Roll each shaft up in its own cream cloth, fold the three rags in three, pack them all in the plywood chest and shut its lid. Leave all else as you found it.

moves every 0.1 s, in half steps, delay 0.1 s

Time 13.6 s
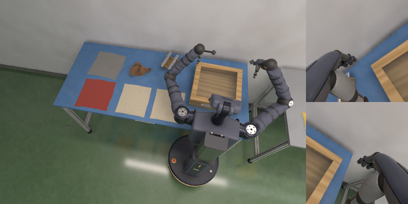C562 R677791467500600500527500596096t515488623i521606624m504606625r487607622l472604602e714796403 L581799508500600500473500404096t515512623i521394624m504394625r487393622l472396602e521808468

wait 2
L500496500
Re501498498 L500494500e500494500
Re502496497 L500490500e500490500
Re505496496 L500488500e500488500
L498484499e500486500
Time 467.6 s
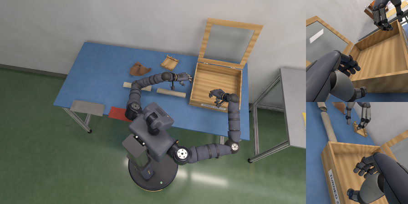C562 R600830438497599509443490582040t515520624i521574625m504575625r487575621l473577609e618808346 L550829472540591512412542476040t515480625i521426626m504426625r487425622l472423609e442843470

B520502584
B520502584
B519502582
B518502581
B518502579
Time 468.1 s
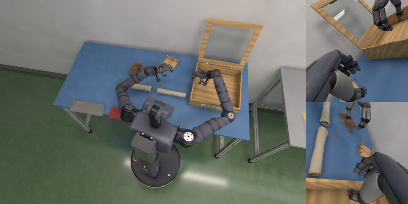C562 R574830477494600508422490562040t515520624i521574625m504575625r487575621l473577609e617808388 L516829495535591523423542452040t515480624i521426626m504426625r487425622l472423609e416843463

B518502577
B517502573
B516501570
B515501566
B515501563
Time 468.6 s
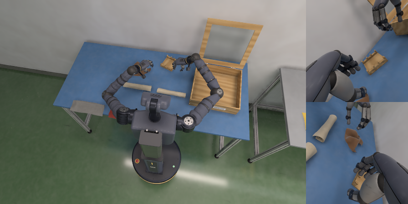C562 R533830507492600506407490535040t515520624i521574625m504575625r487575621l473577609e601808440 L473829506526591532442542431040t515480625i521426626m504426625r487425622l472423609e386843443

R501498498 B514501559
B512501554
B511501549
L501498498 B510501543
L503498500 B508501537
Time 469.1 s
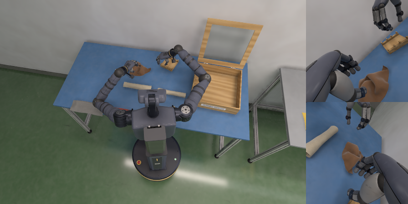C562 R505830519491600504402490516040t515520624i521574625m504575625r487575621l473577609e586808464 L446829507520591537456542421040t515480624i521426626m504426625r487425622l472423609e374843430

B506501531
R503500500 B505501525
B504501518
B503501512
R503500500 L504500501
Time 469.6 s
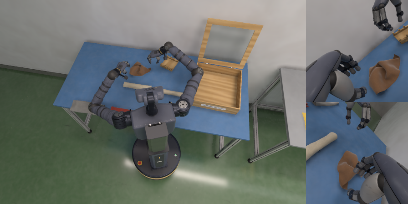C562 R487829524491600503401491505040t515520624i521574625m504575625r487575621l473577609e574808478 L430829505515591539465542416040t515480625i521426626m504426625r487425622l472423609e367843420

hold
hold
hold
hold
B500500500
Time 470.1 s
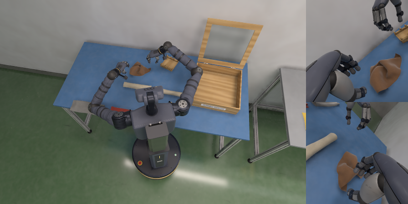C562 R487829524490599503401490504040t515520624i521574625m504575625r487575621l473577609e574808478 L430829505515591539466542416040t515480625i521426626m504426625r487425622l472423609e367843420

R500494500 L500494500
R500482500e500482500 L500482500e500482500
R500468500e500466500 L500468500e500466497
R501456498e500456500 L500456497e501456498
R501448498e500452500 L500448497e500452503
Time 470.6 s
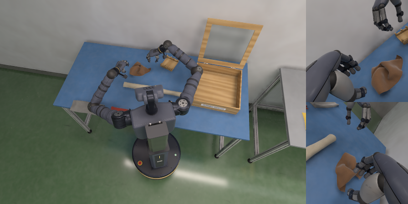C562 R487824524490599503401490504040t515520624i521574625m504575625r487575621l473577609e574802478 L430824505515591539466542416040t515480624i521426626m504426625r487425622l472423609e368836420

R500446500e497452500 L500446500e501452506
R500454500e499456502 L502454501e500456503
R500456500e500458500 L500458500e500456500
R498458499e500458500 L500458500e498458499
R498458499e500458500 L500458500e500458500
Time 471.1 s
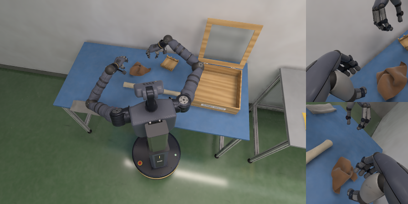C562 R487812524490599503401490504040t515520624i521574625m504575625r487575621l473577609e574792478 L430812505515591539466542416040t515480625i521426626m504426625r487425622l472423609e368826421

R501458498e500458500 L500458500e500458500
R500458500e500458500 L500458500e500458500
R500460500e500460500 L500460500e500460500
R500464500e500462500 L500464500e500462497
R500474500e504466498 L500474500e499468494
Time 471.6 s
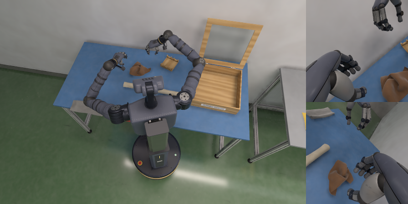C562 R487799524490599503401490504040t515520624i521574625m504575625r487575621l473577609e574778478 L430799505515591539466542416040t515480625i521426626m504426625r487425622l472423609e368812421

R500486500 L501486498e499482494
hold
R500500500 L500500500
hold
hold
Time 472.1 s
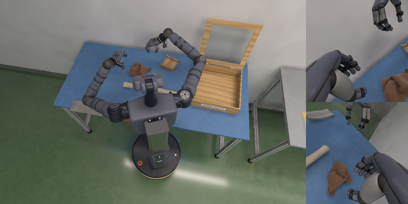C562 R487797524491600503401490504040t515520624i521574625m504575625r487575621l473577609e574776478 L430797505515591539466542416040t515480625i521426626m504426625r487425622l472423609e367810420

R503504500497512508500 L498516503502506497500
R503510502495524516500 L497536508505512496500
R505514504495528519500 L497546510505512496500
R505514504494528518500 L498544509506512495500
R505514504494528518500 L497544510506514495500
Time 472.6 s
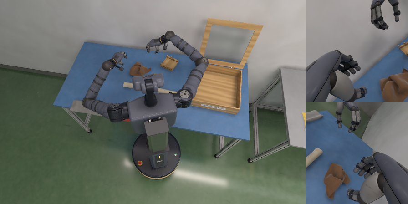C562 R487799524480598502404480521040t515520624i521574625m504575625r487575621l473577609e581780475 L430804507521589541460546420040t515480624i521426626m504426625r487425622l472423609e367815414

R503514502494528518500 L497544510506514495500
R503514502494528518500 L498544509506512495500
R505516504494530518500 L498544509505512494500
R505516504494530518500 L497544510504514495500
R503514502495528519500 L497544510505514496500
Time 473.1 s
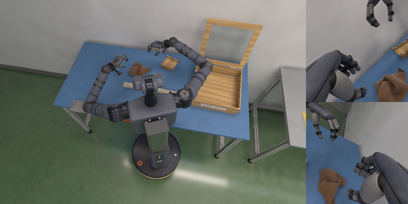C562 R488803526465593503419467548040t515520624i521574625m504575625r487575621l473577609e589784469 L429816509530585542453552428040t515480624i521426626m504426625r487425622l472423609e367820409

R503514502495528519500 L497544510506512495500
R503514502494528518500 L497544510506512495500
R503516500494528518500 L498544509506514495500
R503516500494526518500e518506484 L498544509506514495500
R503514500487522520500 L498544509505514496500
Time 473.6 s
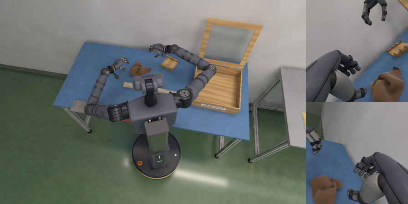C562 R488807526451586510441458569040t515520624i521574625m504575625r487575621l473577609e595787464 L429829512539581543447558438040t515480624i521426626m504426625r487425622l472423609e370826407

R506514499483520522500 L499544512505514496500
R506514499480518522500 L499544512506512495500
R504514498480518522500 L497544510506512495500
R504514498481518521500 L497544510504514495500
R505516496481518521500 L497544510505514496500
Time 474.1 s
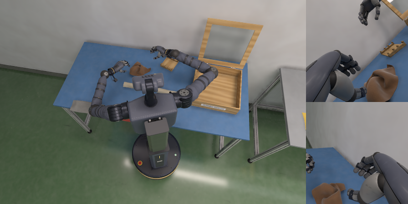C562 R488811526435576506463462585040t515520624i521574625m504575625r487575621l473577609e597792461 L429841515548577542443564448040t515480624i521426626m504426625r487425622l472423609e377833409

R504516498480518522500 L500544510505512496500
R504516498480516522500 L501544508505510496500
R505514496480516522500 L504544508
R505514496480518522500 L507544508500502500500
R504514495480518522500 L508544506
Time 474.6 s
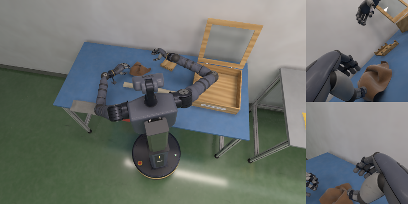C562 R489814525422562504485474595040t515520624i521574625m504575625r487575621l473577609e599800457 L429853518554574540440567456040t515480625i521426626m504426625r487425622l472423609e385837412

R501516496481518521500 L511542506
R502516497481518521500 L511544506
R504516498481516521500 L508540506
R502508497489510514500 L505524504
hold
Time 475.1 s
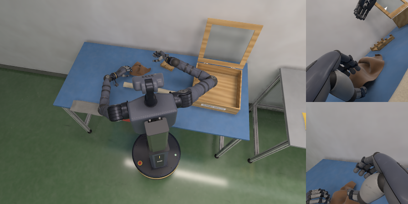C562 R490818525412547508504491600040t515520624i521574625m504575625r487575621l473577609e598808453 L432864519554574540440567456040t515480624i521426626m504426625r487425622l472423609e390840414

hold
R500500500
L500500500
L508500503
L514502505
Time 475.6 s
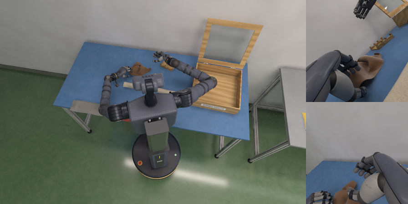C562 R490818525412547508505491600040t515520624i521574625m504575625r487575621l473577609e599808453 L432864519554574540440567456040t515480624i521426626m504426625r487425622l472423609e390840414

L517500508
L515500509e503496510
L513500510
L511500511
L513500513
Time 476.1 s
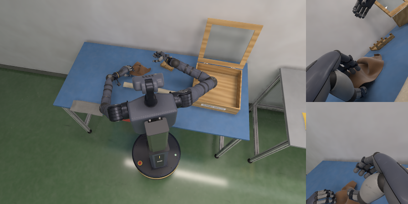C562 R490818525412547508505491600040t515520624i521574625m504575625r487575621l473577609e599808453 L436865522554574540440567456040t515480624i521426626m504426625r487425622l472423609e392840417

L512500514
L512500514
L511498511
L505498506
hold
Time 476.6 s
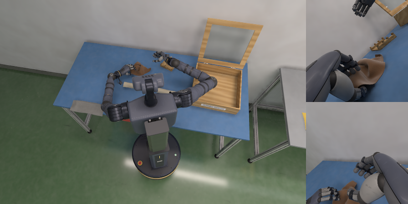C562 R490818525412547508505491600040t515520624i521574625m504575625r487575621l473577609e599808453 L439865526554574540440567456040t515480625i521426626m504426625r487425622l472423609e395839420

L500500500
hold
Lt500494500i500505500m500505500r500505500l500504500
L497500498t500493500
L495500496i500506500m500505500r500505500l501505500
L495500496t500495500i500506500m500506500r500505500l501505500
Lt500496500i500506500r500505500l500505500
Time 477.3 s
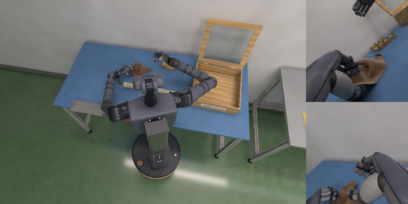C562 R490818525412547508505491600040t515520624i521574625m504575625r487575621l473577609e599808453 L438865525554574540440567456029t515475625i521431626m504430625r487430622l472427609e394839420

Lt500496500i500506500m500506500r500505500l500505500
Lt500496500i500506500m500506500r500506500l500505500
Lt500496500i500506500m500506500r500505500l500505500
Lt500495500i500506500m500506500r500506500l500506500
Lt500495500i500506500m500506500r500506500l500506500
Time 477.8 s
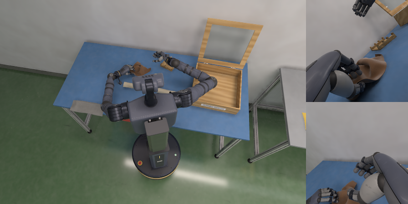C562 R490818525412547508505491600040t515520624i521574625m504575625r487575621l473577609e599808453 L438865525554574540440567456013t515468625i521441626m504440626r487438622l472436609e394839420

Lt500495500i500506500m500506500r500506500l500506500
Lt500495500i500506500m500506500r501506500l500506500
Lt499494499i500507499m500507499r501506500l500506500
Lt499492499i500507498m500508499r500506500l500506500
Lt499495499i500504499m500504498r500506500l500507500
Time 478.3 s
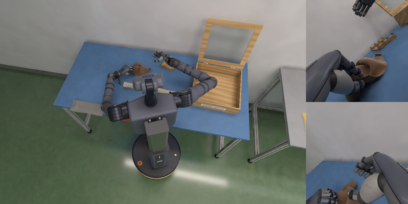C562 R490818525412547508505491600040t515520624i521574625m504575625r487575621l473577609e599808453 L438865525554574540440567456003t516466626i521449626m503446627r488448622l472445610e394839420

Lt500488496i499506498m501505497
Lt501483494i499510496m501504497
Lt502479492i499512495m501506497
Lm500505498
hold
hold
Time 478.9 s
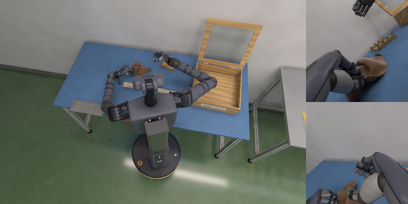C562 R490818525412547508505491600040t515520624i521574625m504575625r487575621l473577609e599808453 L438865525554574540440567456000t516462625i523450626m504450625r488453622l472451610e394839420

hold
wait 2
L500472503499498502500
L502446504498494503500
L501434506498492503500
L501436506498490503500
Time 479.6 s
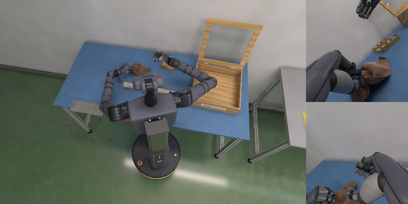C562 R490818525412547508504491600040t515520624i521574625m504575625r487575621l473577609e599808453 L438855526551576541441565453000t516462625i523450626m504450625r488453622l472451610e390837419

L501436506498490503500
L501436506498492503500e468472505
L501434506498492503500e470468509
L501436506498490503500e473468509
L502436504496488502500
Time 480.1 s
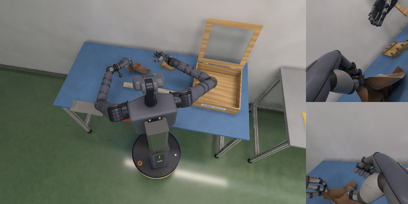C562 R490818525412547508504491600040t515520624i521574625m504575625r487575621l473577609e599808453 L438838528545579543443562446000t516461625i523450626m504451625r488453622l472451610e382829421

L503436502496486502500
L503436502495486504500
L503436502495484504500
L503436500493482502500
L503434500493482502500
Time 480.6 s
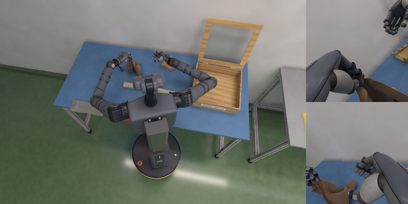C562 R490818525412547508505491600040t515520624i521574625m504575625r487575621l473577609e599808453 L439821529536582545450558435000t516460625i523449626m504451625r488453622l472451610e377821424

L502436501493484502500
L504436501493484502500
L504436501495484504500
L504434501495484504500
L504436501493482502500
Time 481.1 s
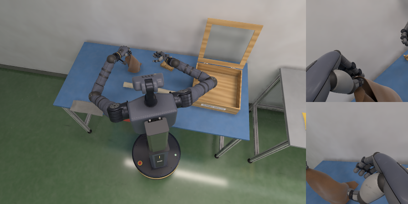C562 R490818525412547508505491600040t515520624i521574625m504575625r487575621l473577609e599808453 L439805529528585545459553426000t516460624i523449626m504451625r488453622l472451610e377814429

L504436501493482502500
L503436502495484504500
L503436502495484504500
L502436501494482505500
L504436501492482504500
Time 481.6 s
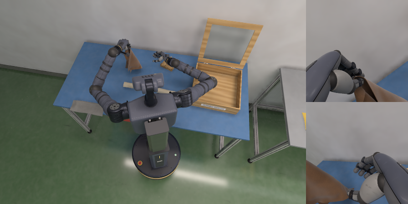C562 R490818525412547508505491600040t515520624i521574625m504575625r487575621l473577609e599808453 L439786529517589543472546416000t516460624i523449626m504451625r488453622l472451610e381802440

L504436501493484502500
L504434501495484504500
L502434501495484504500
L504436501495484504500
L504436501495482504500
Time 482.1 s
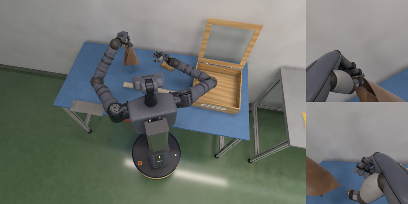C562 R490818525412547508505491599040t515520624i521574625m504575625r487575621l473577609e599808453 L440768530508591540484541410000t516460624i524449626m504451625r488453622l472451610e387787448

L503440502495484504500
L502464501496490502500
L500488500
hold
hold
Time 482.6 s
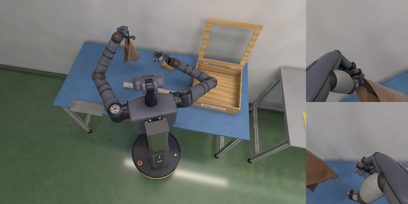C562 R490818525412547508505491600040t515520624i521574625m504575625r487575621l473577609e599808453 L440760530504593537491538408000t516460624i524449626m504451625r488453622l472451610e391779451

hold
L501500498
hold
hold
hold
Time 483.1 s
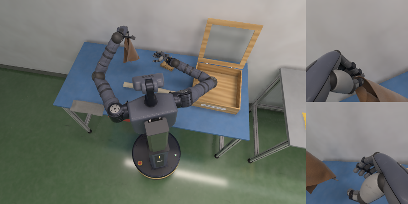C562 R490818525412547508505491600040t515520624i521574625m504575625r487575621l473577609e599808453 L440760530504593538491538408000t516460624i524449626m504451625r488453622l472451610e391779451

hold
hold
hold
hold
hold
